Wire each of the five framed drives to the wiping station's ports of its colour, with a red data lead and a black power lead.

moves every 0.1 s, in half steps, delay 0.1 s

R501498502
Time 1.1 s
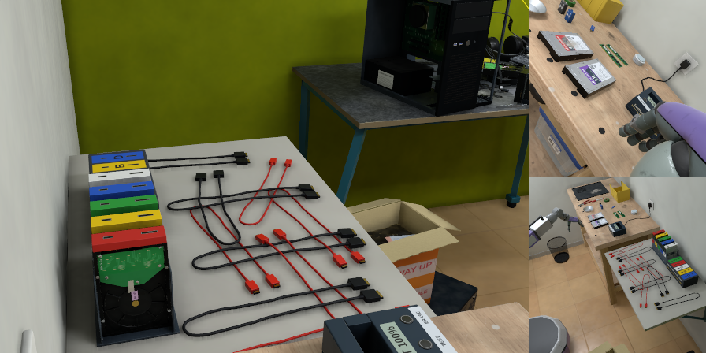C526 R627596404500600500417500444093t515490622i521603619m504605623r487605619l472601598e666551440

Rm500499500
Ri498500500m500485501r500493502l500498501
Ri496500500m500461494r500464501l501481507
Ri495500500m501442477r501442485l504457503
Rm502449466r503439464l509440482
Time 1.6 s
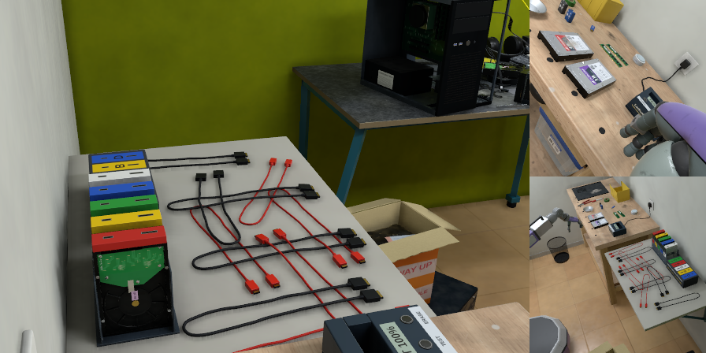C526 R627596404500600501417500444091t515490622i519603619m504588623r487594622l472597601e666551440

Rm502470470r504461462l509452467
Rm501489484r503484472l507474470
Rm501497493l503492484
Rl502498495
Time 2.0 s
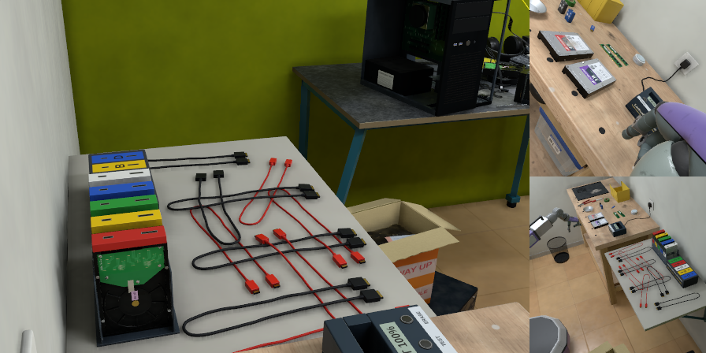C526 R627596404500600501417500444065t515490622i516603619m506537589r491532582l481533574e666551440

R499494503m500500499r500499498l501500498
R499480503r500500498e498482501
R500464504r500500498e500466500
R502448504e501450502
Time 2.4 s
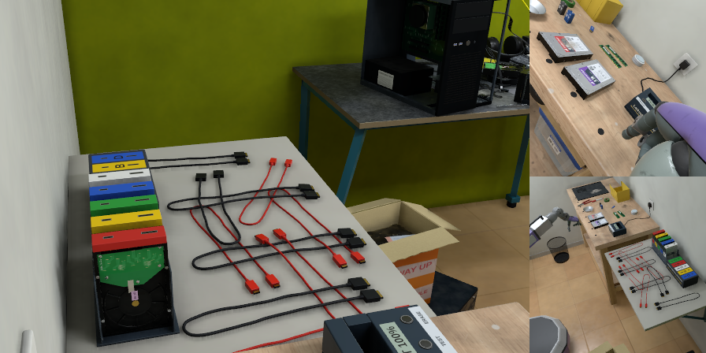C526 R627594404500600501417500444065t515490622i516603619m506537587r491532579l482532571e666550440

R502440504e500444500
R501440502e501444497
R501446502e499450498
R501452502e500454500
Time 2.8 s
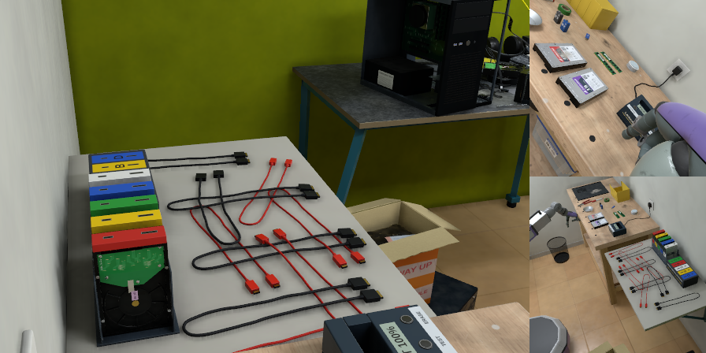C526 R627583404500600501417500444065t515490622i516603619m506537587r491532578l482533571e666539440

R499454503e498456501
R499464503e500464500
Re500480500
R501494502
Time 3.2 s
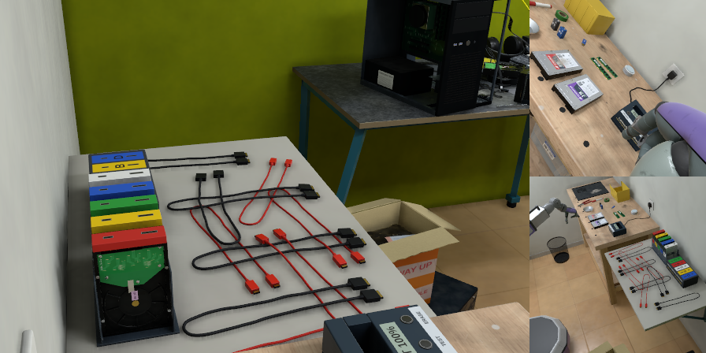C526 R627575404500600501417500444065t515490622i516603619m506537587r491532578l482533571e666530440

hold
hold
hold
hold
B501500500
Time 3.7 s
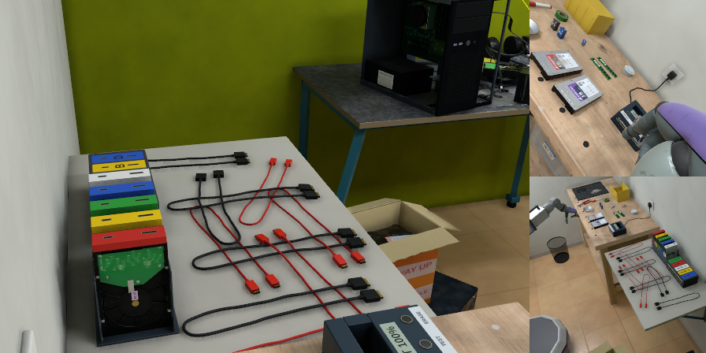C526 R627575404500600501417500444065t515490622i516603619m506537587r491532578l482533571e666530440

B506499500
B512498500
B520496500
B527495500
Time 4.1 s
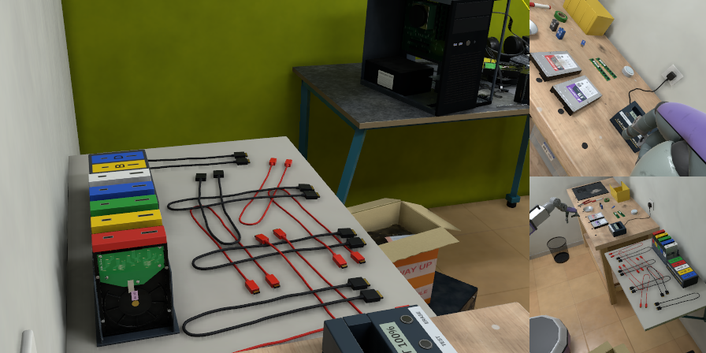C526 R626574403500600500417500444065t515490622i516603619m506537587r491532578l482533571e664530439

B534494500
B539493500
B544492500
B549491500
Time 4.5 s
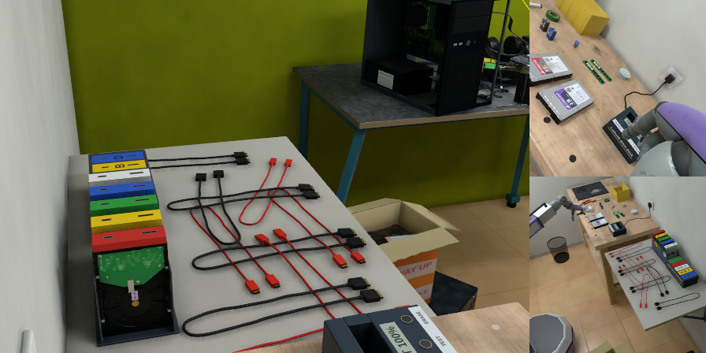C526 R613575398500600501417500444065t515490622i516603619m506537587r491532578l482533571e652530433

B554491500
B558490501
B561489501
B564489500
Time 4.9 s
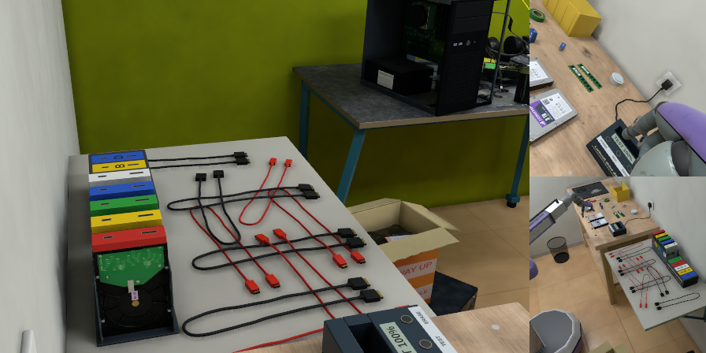C526 R592575388500600501417500444065t515490622i516603619m506537587r491532578l482533571e631530424

B564489500
B565488500
B565488500
B565488500
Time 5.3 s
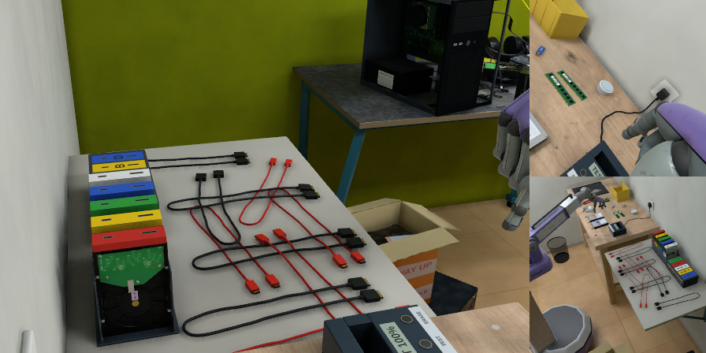C526 R567575377500600501418500443065t515490622i516603619m506537587r491532578l482533571e606530412

B563489500
B560490500
B557490500
B554490500
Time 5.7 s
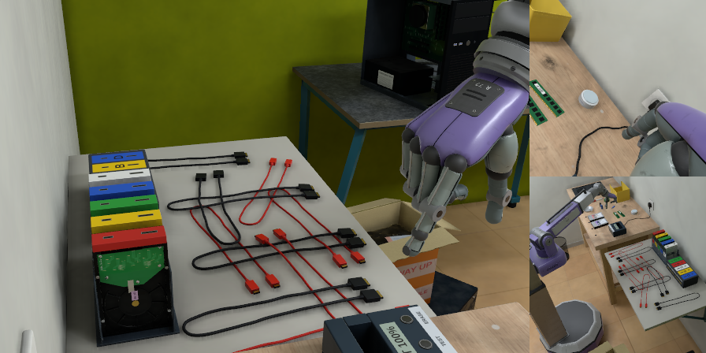C526 R542575365500600501418500443065t515490622i516603619m506537587r491532578l482533571e581530401

B549491500
B544492501
B538494501
B532495500
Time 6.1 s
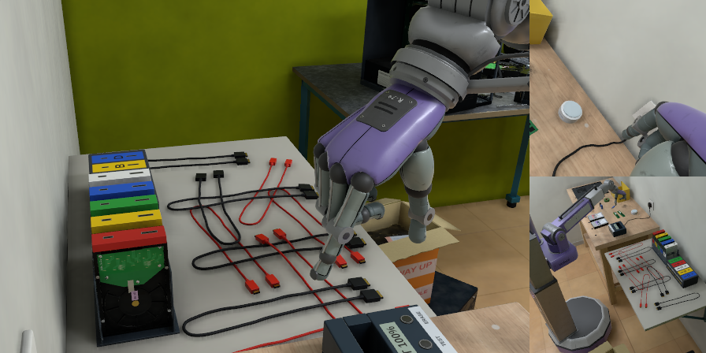C526 R525575358500600501418500443065t515490622i516603619m506537587r491532578l482533571e562530392

B525496500
B518496500
B511498500
hold
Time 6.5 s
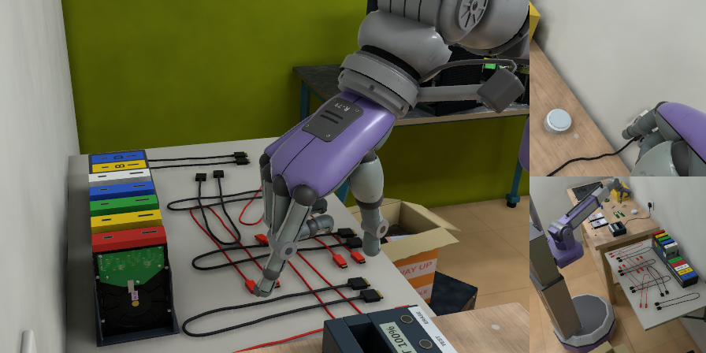C526 R513575352500600501418500443065t515490622i516603619m506537587r491532578l482533571e552529388

hold
hold
hold
R501500506
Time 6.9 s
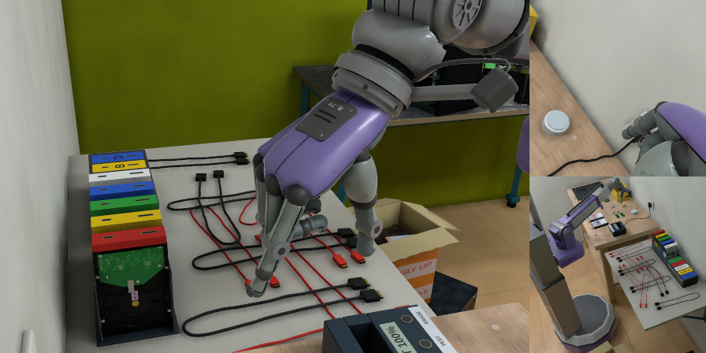C526 R512575351500600501418500443065t515490622i516603619m506537587r491532578l482533571e551530387

R514508524502504499500t500504500i499497501
R528516546505512497500t500508500i499494502
R539526568511524495500t500510500i499491503
R543532582515534495500t500511500i500490503
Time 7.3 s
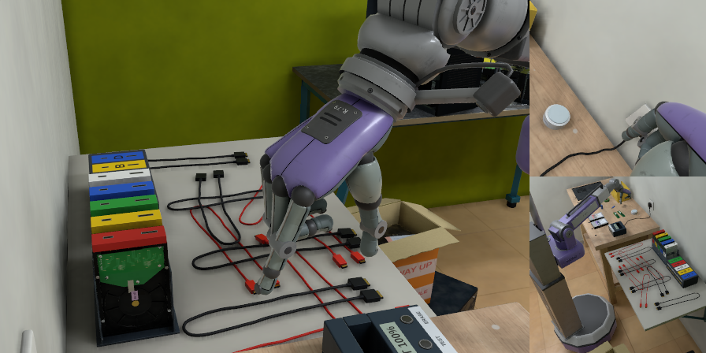C526 R515577355501600502416502446060t515494622i515600619m506537587r491532578l482533571e554531390

R543540588519540493500t500511500i500490502
R542542593523546492500t500511500i500489502
R537544593524548491500t500510500i500489501
R535546594524548491500t500507500i500490501
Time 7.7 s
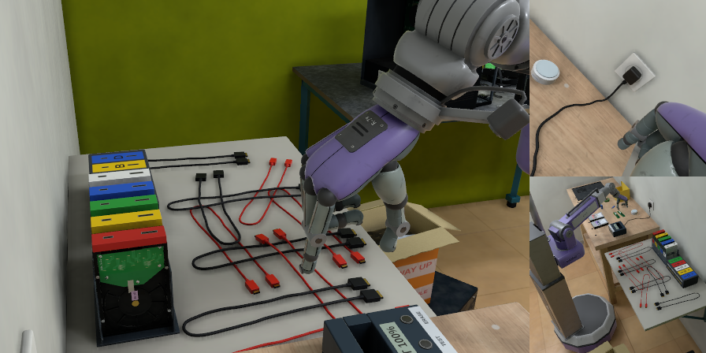C526 R523584372507599512405510470040t515507622i515588622m506537587r491532578l482533571e563536395

R533548595524548491500t500506500i500490500
R532548596524548491500t500504500i500490500
R530550596524550491500t500505500
R527552595524550491500t500506500i500495500
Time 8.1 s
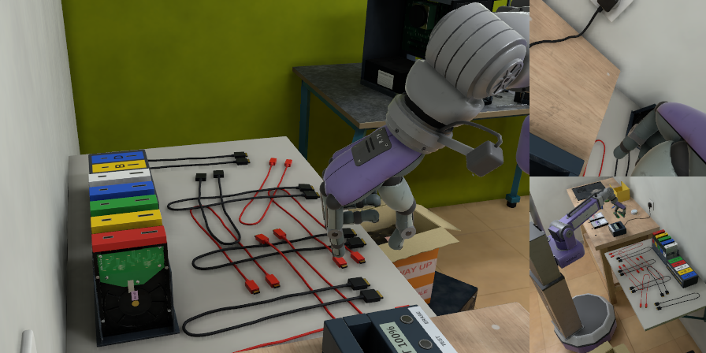C526 R530593391519596523402518504025t515516622i515575623m506537587r491532578l482533571e566543399

R525552595524550491500t500508500
R524554597526550490500t500501499i500493499m500500499l501500500
R523556595526550490500t501517495i502480496m500499497r500499496l501499497
R521558596526552490500t500501500i500501500m500499500r500500499l501500500
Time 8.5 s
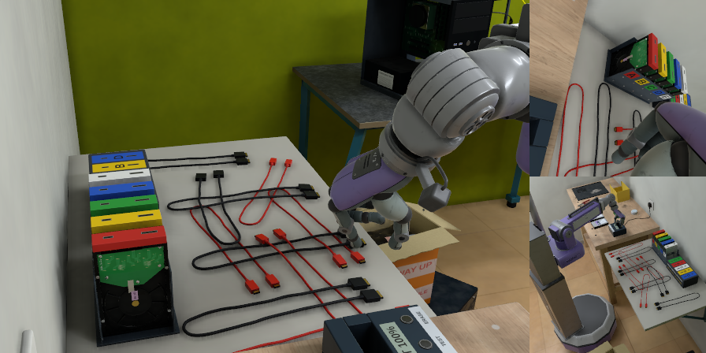C526 R536602407531591528409521535016t515522622i515570623m506537587r491532578l482533571e565552404

R517560593524552491500t500503500i500501500
R514564595524552491500t500495502i499512502m500500502r500500501l500501502
R511568594526552490500t500498501
R509570591526552490500
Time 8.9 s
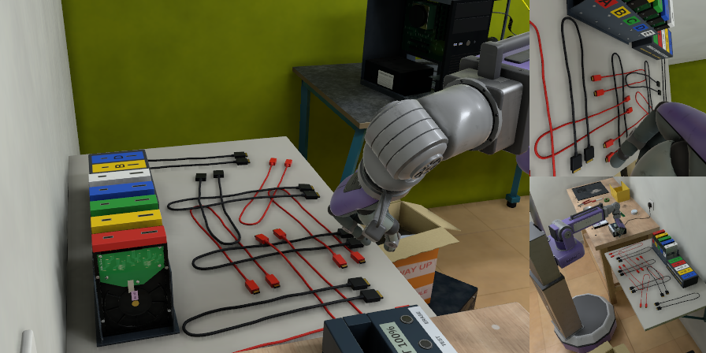C526 R541614425547584528428518567008t515527621i516565622m506536587r492532578l482532570e558565411

R504574584524550491500
R500578580523544492500
R494574562517532494500
R493568545510520498500
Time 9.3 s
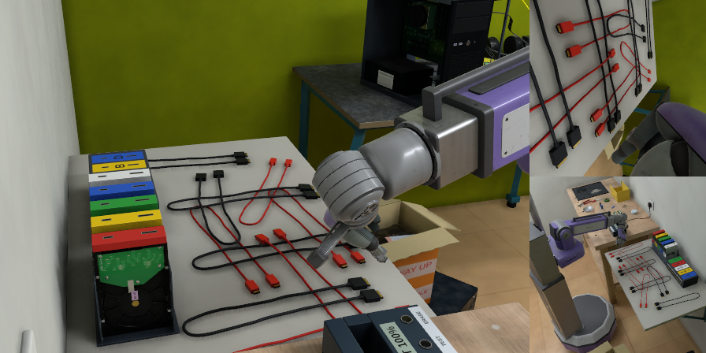C526 R543630444562575521460507591013t515525622i515570623m506536587r492531578l482533571e547581421

R491556524504510500500
R493544512
R495526504
R499510503
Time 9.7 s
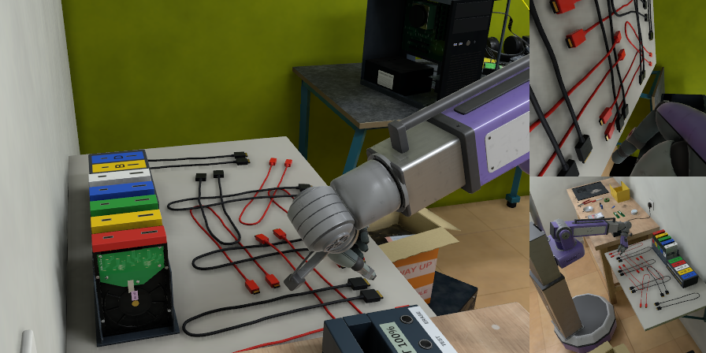C526 R542641450565573519469503595013t515525622i515570623m506536587r492531578l482533571e542593425

hold
hold
hold
R498514496499500503500i500499500
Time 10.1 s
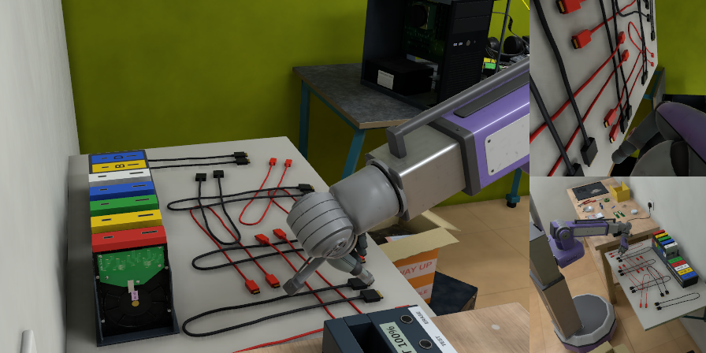C526 R542643450565573519469503595013t515525622i515570623m506536587r492531578l482533571e542594425

R497528493496500506500t500498500i500501500
R494536492495498509500
R494534492495498509500
R496530495
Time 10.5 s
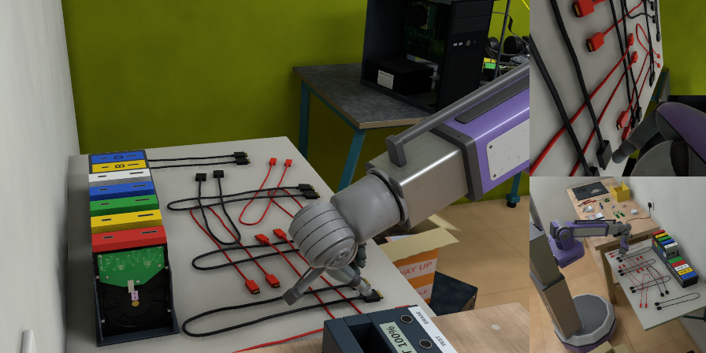C526 R541648449562576518468504595015t515524622i515571623m506536587r492531578l482533571e542597425

R499524498
R500516500
R500508500
hold
